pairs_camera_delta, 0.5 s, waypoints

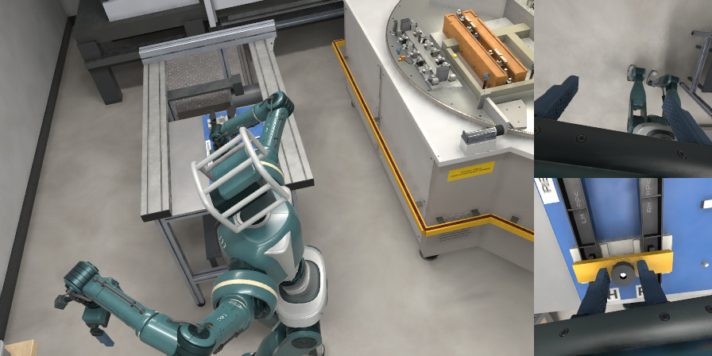R -162 -37 2091, 15 67 73, 95 -29 6, 37. L -391 366 1260, 14 67 73, 7 -74 67, 110. Base. Camera 1560, -14 -67 -73

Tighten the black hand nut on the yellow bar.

R: position x=+0 y=+0 z=+0 rotation rx=-10.5 ry=-46.4 rz=-50.9 | L: position x=+0 y=+0 z=+0 | base forward=+0 left=+0 turn_left=+0.0
